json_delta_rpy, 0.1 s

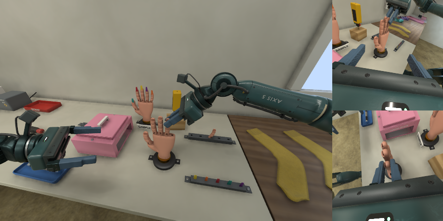R 465 -13 213, 12 70 -70, 98 -17 0, 15. L 381 209 200, 30 -93 -22, -95 -31 0, 110. Base. Camera 119 -1 476, 85 -1 -53, -1 -100 0

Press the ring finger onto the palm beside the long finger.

{"right": {"grip": 0.28}}
